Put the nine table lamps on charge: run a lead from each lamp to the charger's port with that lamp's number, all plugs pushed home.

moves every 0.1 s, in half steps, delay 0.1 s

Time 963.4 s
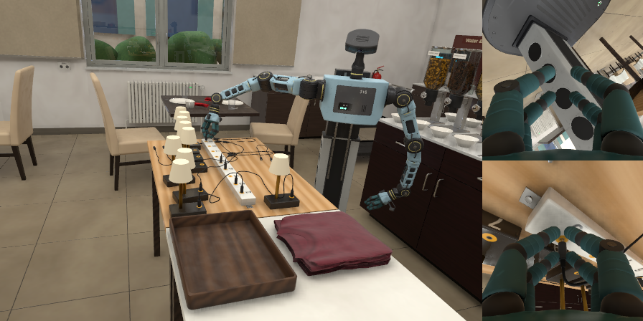C521 R463650738484593467585497448003t519490631i519510631m481511631r481489632e542569757 L713739720426563522438447443017t519517631i519483631m481484631r481517631e745629697

Rr500524487
R502502498
R502508498502500500500
R502512498m500474486e500514500
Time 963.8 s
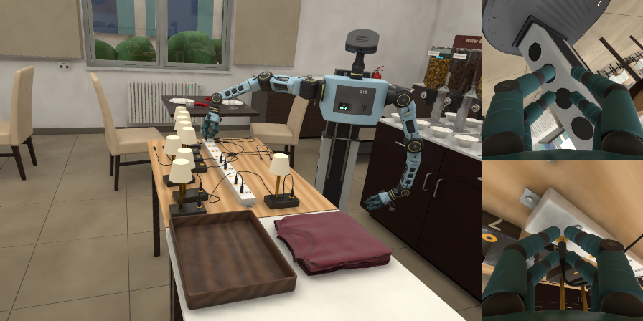C521 R463650738483593467585497447003t519490631i519510631m481511631r481489631e542569757 L713739720426563522438447443017t519517631i519483631m481484631r481517631e745629697

R501516496e500520500
R500518498r500525487e500522500
R499518496
R499520496
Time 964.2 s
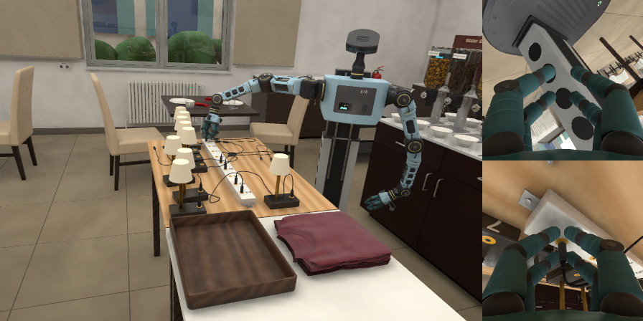C521 R463651738483593467585497447003t519490631i519510631m481511631r481489631e543571757 L713739720426563522438447443017t519517631i519483631m481484631r481517631e745629697

R499520496m500473485
Rr500525486
hold
R500510498t500499501
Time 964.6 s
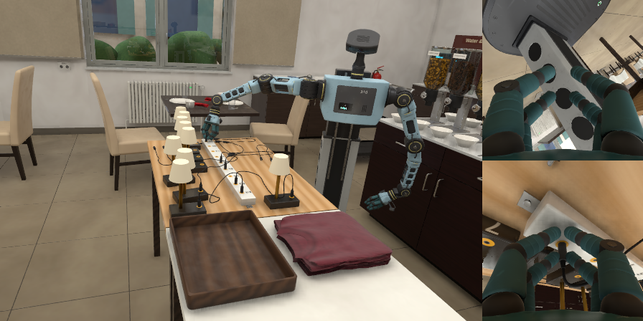C521 R463652738483593468585497447003t519491630i519510631m481511631r481489631e543572757 L713739720426563522438447443017t519517631i519483631m481484631r481517631e745629697

R500504498m500473485r500526486
R500498498
R500494498t500499501m500472485
R500492498r500527486
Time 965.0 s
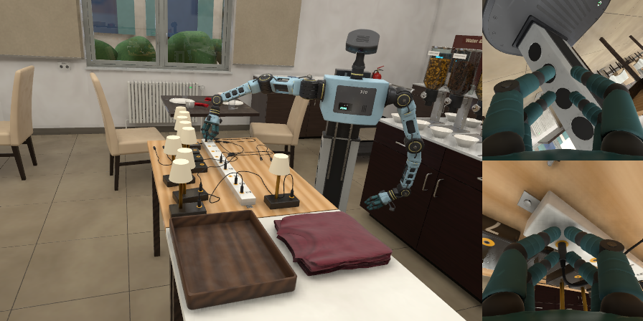C521 R463652738483593468585497447003t519490631i519510631m481511631r481489631e543572757 L713739720426563522438447443017t519517631i519483631m481484631r481517631e745629697

hold
hold
hold
R502498500m500472484r500528484
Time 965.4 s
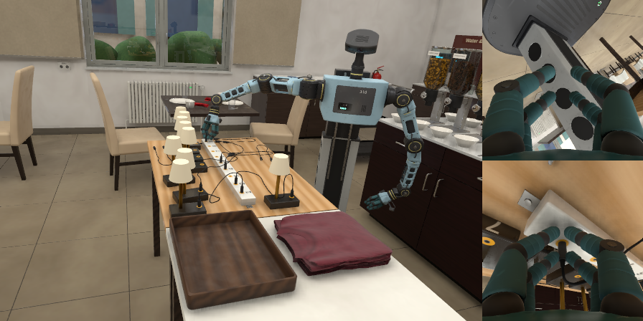C521 R463652738484593468585497448004t519489632i519510631m481511632r481488632e543571757 L713739720426563522438447443017t519517631i519483631m481484631r481517631e745629697

R502502500t500495499i500506500m500477485r500523486
Rt500483500i500518501m500489490r500510490
Ri500517500m500492490r500508490
Rt500488500i500512500m500495492r500505492
R502500500t500491501m500498495r500503495
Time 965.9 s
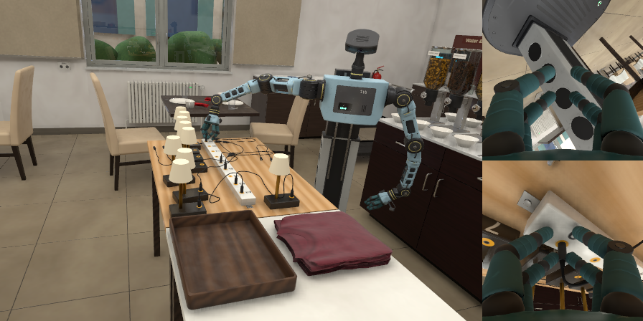C521 R463652738484593468585497448027t518479631i519522632m481511629r481487629e543572757 L713739720426563522438447443017t519517631i519483631m481484631r481517631e745629697

Rt500493500m500500497r500501497
Rt500494500m500503500r500498500
Rm500506502r500495502
Rm500509504r500493503
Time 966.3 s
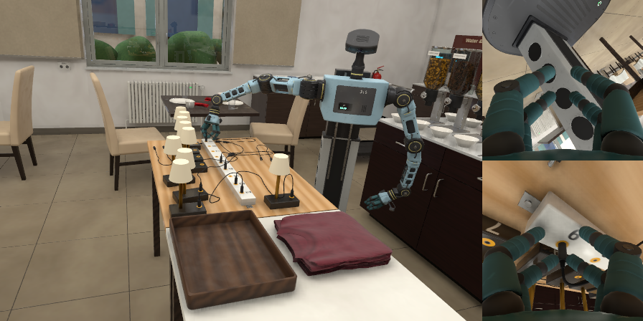C521 R463652738483593468585497447040t518471631i519527631m481513625r481487625e543572757 L713739720426563522438447443017t519517631i519483631m481484631r481517631e745629697

R502494498t500499501m500511505r500490505
R502486502t500500501m500510504r500490504
R507464509t500502501
R512438518t500503500
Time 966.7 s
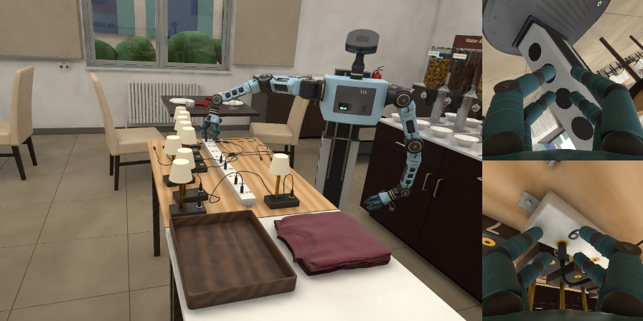C521 R463651738484593468585497447041t518470631i519527631m481524630r481476630e543571758 L713739720426563522438447443017t519517631i519483631m481484631r481517631e745629697

R515408524504502501500r500498501
R517384526506502499500
R513368522515500494500t500501500e517418506
R508356515519498490500t500506500i500495500m500496501r500505500e507414489
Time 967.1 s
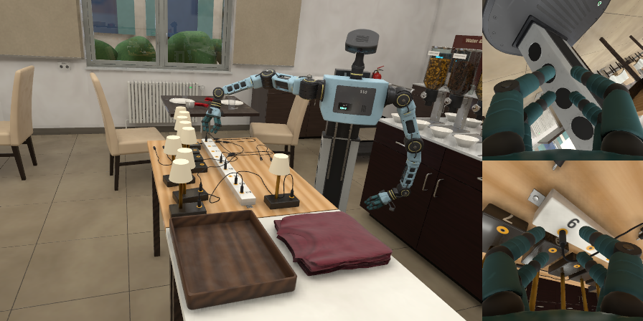C521 R465637742483594470584498446039t518472631i519527631m481526631r481473631e548561762 L713739720426563522438447443017t519517631i519483631m481484631r481517631e745629697

R505352509526496487500e496414471
R503352504526494487500t500505500i500495500m500495500r500505500e489426464
R502358502524492487500t500504499i500495499m500495499r500506499e485438458
R500370500520492488500t500508498i500488497m500488497r500512497e485452458
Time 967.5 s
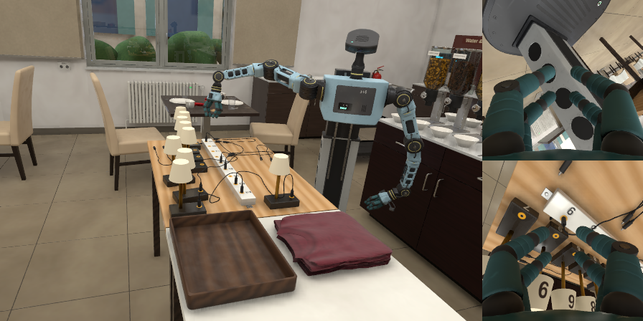C521 R466614744490598483586500448028t518478631i519522631m481522631r481478631e547548757 L713739720426563522438447443017t519517631i519483631m481484631r481517631e745629697

R499392496515494492500t500501500i500499500m500499500r500499500e485464462
R499418494511494493500t500498501r500497501e484474466
R499448494507496495500m500505501
Rt500498500
